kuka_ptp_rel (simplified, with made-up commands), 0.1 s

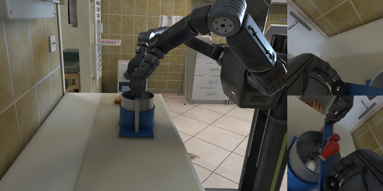R joints 116 37 -109 97 115 -48 -11, 537 -59 995, 2 -1 -100, 45 89 0, 20, tips 13 23 104, 18 57 105, 3 55 104, -10 52 102, -23 53 92. L joints 137 19 -134 104 94 -75 116, 536 141 995, 1 0 -100, -70 -72 0, 25, tips 13 -21 105, 18 -58 106, 3 -58 105, -10 -55 102, -23 -58 92. Torso joints 625. Base. Camera 538 997 1275, -3 -95 -32, -100 1 4

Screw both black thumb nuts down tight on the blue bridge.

R: PTP_REL {A1 3.97, A2 -1.49, A3 -4.23, A4 3.06, A5 -7.33, A6 1.87, A7 16.90}
R: GRIP(4.4)
R: SET_thumb({thumb_x 1.3, thumb_y 7.3, thumb_z -4.0})
R: SET_index({index_x -0.2, index_y -3.7, index_z -1.6})
R: SET_middle({middle_x 0.0, middle_y -2.0, middle_z -0.6})
L: PTP_REL {A1 -0.06, A2 -0.10, A3 -0.03, A4 -0.15, A5 0.08, A6 -0.02, A7 0.05}
L: GRIP(5.5)
L: SET_thumb({thumb_x 0.7, thumb_y -5.7, thumb_z -3.0})
L: SET_index({index_x -0.4, index_y 3.3, index_z -1.4})
L: SET_middle({middle_x -0.1, middle_y 1.8, middle_z -0.9})
